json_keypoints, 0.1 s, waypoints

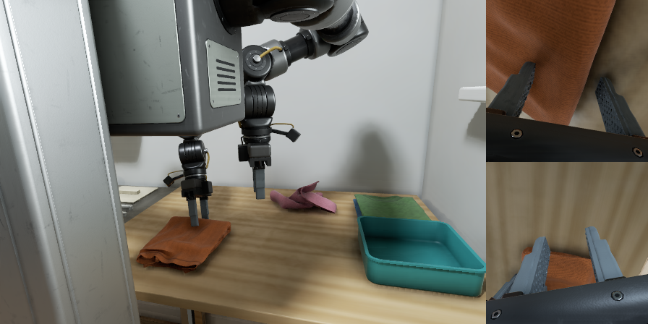R 319 -149 162, 0 0 -100, -94 -34 0, 39. L 387 48 31, -36 -21 -91, 93 0 -37, 65. Base. Camera -300 -298 388, 93 28 -24, 28 -96 -5
{"right": {"points": [318.6, -148.7, 281.6, 346.8, -139.0, 161.7, 291.4, -159.1, 161.5]}, "left": {"points": [430.8, 73.2, 140.1, 426.6, 48.1, 15.4, 347.6, 48.5, 47.0]}, "base": [0.0, 0.0, 0.000]}

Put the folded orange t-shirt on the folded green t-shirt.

{"right": {"points": [318.5, -148.5, 281.5, 346.7, -138.7, 161.6, 291.3, -158.8, 161.5]}, "left": {"points": [430.7, 73.1, 140.4, 426.5, 48.0, 15.6, 347.4, 48.3, 47.3]}, "base": [-0.2, 0.0, 0.000]}
